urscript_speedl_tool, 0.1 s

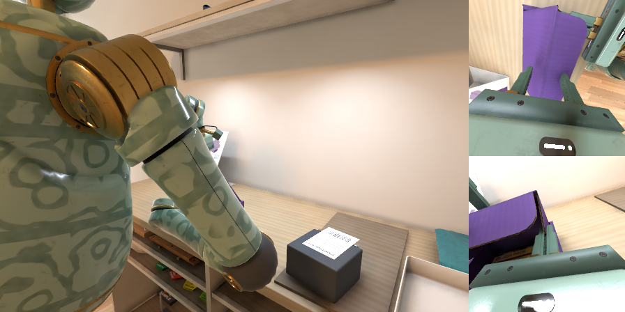R -39 298 724, 65 13 75, 75 5 -66, 2. L -114 225 780, 8 99 10, -63 13 -76, 56. Base. Camera 394, 0 21 98, 100 1 0

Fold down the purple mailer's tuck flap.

speedl(in_tool([0.000, 0.000, 0.000, 0.00, 0.00, 0.00]), a=5) # right
rq_move(255) # right
speedl(in_tool([0.002, -0.012, 0.045, 0.32, -0.02, -0.01]), a=5) # left
rq_move(126) # left
set_base([0.000, 0.000, 0.00])
